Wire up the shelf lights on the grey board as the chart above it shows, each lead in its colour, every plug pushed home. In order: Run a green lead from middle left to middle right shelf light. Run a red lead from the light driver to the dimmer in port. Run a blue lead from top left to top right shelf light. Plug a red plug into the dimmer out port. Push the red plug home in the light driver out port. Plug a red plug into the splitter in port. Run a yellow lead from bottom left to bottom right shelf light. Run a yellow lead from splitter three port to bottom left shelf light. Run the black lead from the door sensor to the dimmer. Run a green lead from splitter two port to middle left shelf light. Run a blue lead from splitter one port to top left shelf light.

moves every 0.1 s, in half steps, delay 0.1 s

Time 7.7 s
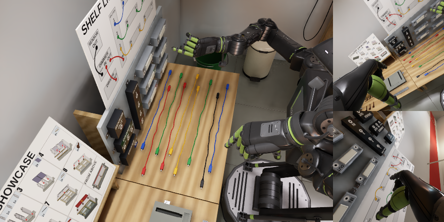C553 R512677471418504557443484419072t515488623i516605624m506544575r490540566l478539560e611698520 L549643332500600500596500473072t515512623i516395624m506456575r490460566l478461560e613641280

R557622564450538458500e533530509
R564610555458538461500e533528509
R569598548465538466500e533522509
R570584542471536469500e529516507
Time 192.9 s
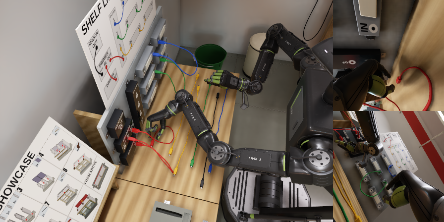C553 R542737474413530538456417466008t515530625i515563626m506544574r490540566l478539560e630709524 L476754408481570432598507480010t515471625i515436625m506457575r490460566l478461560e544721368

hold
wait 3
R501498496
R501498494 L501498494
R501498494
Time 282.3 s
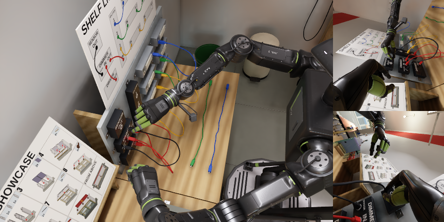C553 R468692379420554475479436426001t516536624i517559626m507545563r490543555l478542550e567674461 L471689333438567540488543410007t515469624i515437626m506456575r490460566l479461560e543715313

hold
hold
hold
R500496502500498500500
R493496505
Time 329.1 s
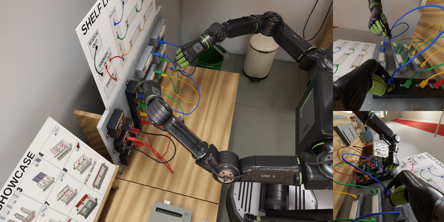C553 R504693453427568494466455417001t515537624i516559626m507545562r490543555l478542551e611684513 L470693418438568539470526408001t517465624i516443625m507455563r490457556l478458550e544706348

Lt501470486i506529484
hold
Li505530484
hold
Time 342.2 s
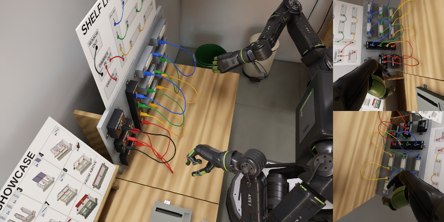C553 R551713474468567567414509450014t515526624i515567625m506544574r490540566l478539560e629672518 L515707349436573476543508410014t515474624i515433626m506457575r490460566l479461560e568731296

hold
hold
hold
hold
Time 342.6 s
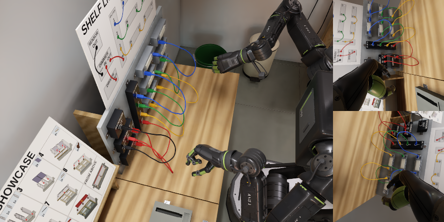C553 R551713474468567567414509450014t515526624i515567625m506544574r490540566l478539560e629672518 L515707349436573476543508410014t515474624i515433626m506457575r490460566l479461560e568731296

hold
hold
hold
hold
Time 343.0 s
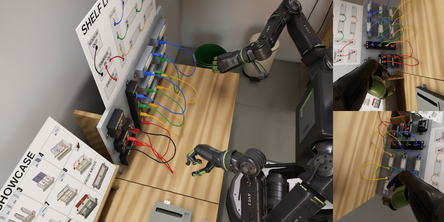C553 R551713474468567567414509450014t515526624i515567625m506544574r490540566l478539560e629672518 L515707349436573476543508410014t515474624i515433626m506457575r490460566l479461560e568731296

done
